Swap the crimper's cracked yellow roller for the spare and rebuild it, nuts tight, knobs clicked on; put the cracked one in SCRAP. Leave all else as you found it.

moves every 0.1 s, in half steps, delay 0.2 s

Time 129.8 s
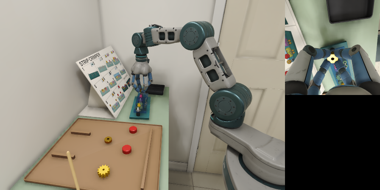C526 R498589456500600500541500409020t500481656i520500656m500520657r480500656e549515406

R501474498
R499464494
R493464481500504500500e505496491
R486474466500510500500
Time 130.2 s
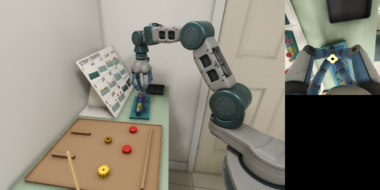C526 R498587456500600500541500409020t500481656i520500656m500520657r480500656e549514405

R477484441500516500500t500511495i484500492m501480489
R466494418500520500500
R461498403500524500500
R461500399500524500500
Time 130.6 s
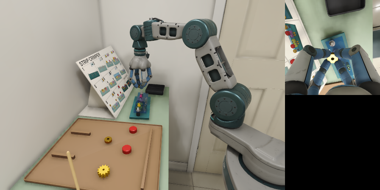C526 R495581449500600500535500406020t500481656i520500656m500520657r480500656e550512401

R460498398500524500500
R460500398498526499500
R460502398498526499500
R460506398498526499500
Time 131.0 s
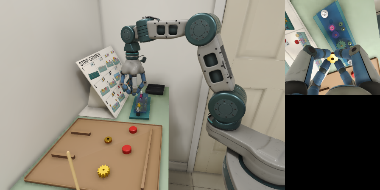C526 R487581428500600501517501402020t500481656i520500656m500520656r480500656e549508390

R461514399500526500500
R462524402500524500500
R463536404500524500500
R466544411500522500500
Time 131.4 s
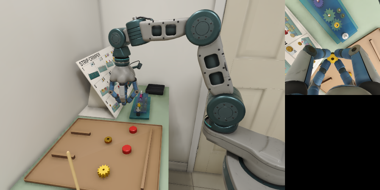C526 R477583403500600501495501400020t500481656i520500656m500520656r480500656e544506378

R472550427499518502500
R480550445497514501500
R487548468498508499500
R494540487500504500500
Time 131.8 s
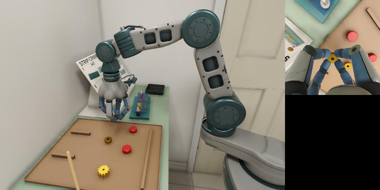C526 R471591387500600501482501402020t500481656i520500656m500520656r480500656e539507372

R500528496
R500516500499502502500t500508496i488500494m501485492r514500493
R500508500499500502500t500503499i496500498m500495498r505500498
Rt500499500i501500500m500501500r499500500
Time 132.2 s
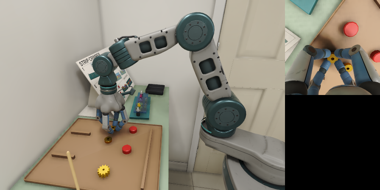C526 R469600383500600500477500403020t500481656i520500656m500520656r480500656e535508371

R500498500500498500500t500497500i503500500m500503500r497500500
Rt500495500i505500500m500505500r495500500
R500500500t500490500i510500501m500508500r491500500
Rt500492500i507500501
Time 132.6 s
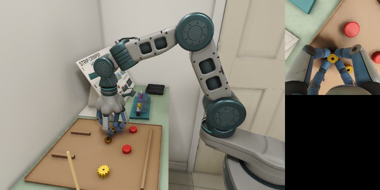C526 R469601383500600500478500402025t500478657i522500656m500523657r478500657e535508371

Rt500495501r495500501
R500496500
R500492500
R500480500
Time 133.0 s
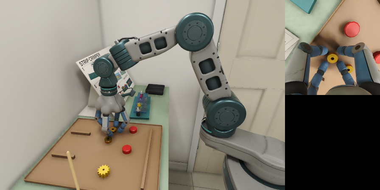C526 R469601383500600500478500402041t500470657i529500657m500529657r470500657e535508371

R500466500
R503452507500502500500t500488500i513500501m500512501r488500500
R509444515500506500500t500476500i525500501m500524501r476500500
R520444533500512500500t500470500i531500500m500530500r470500500
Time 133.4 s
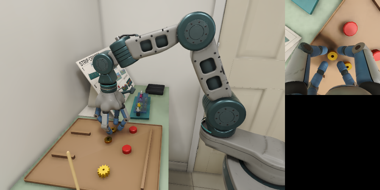C526 R469597383500600500478500402042t500470658i530500657m500530657r470500658e537508371

R532452555500520500500
R543466576500528500500m500513499
R551480590500532500500
R555490595501534498500
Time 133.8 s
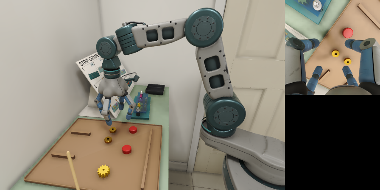C526 R475585392499600500467500406101t500439658i560500658m500559658r441500658e544505374

R556496596499536497500
R556500596500536500500
R556502596500536500500
R552502588500532500500
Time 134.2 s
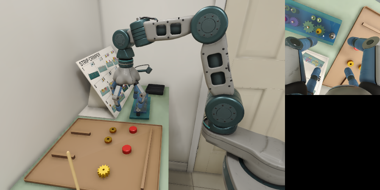C526 R485583409500600500447500415106t500438658i562500657m500562657r438500658e549505379

R544504577500528500500
R533508558501522498500
R520510536501514498500
R508510517
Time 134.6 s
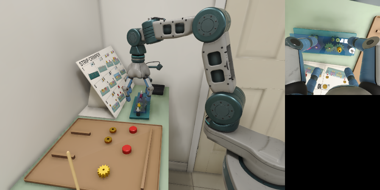C526 R496583428499600500428499430106t500437658i562500657m500562657r438500658e553505386

hold
hold
hold
hold
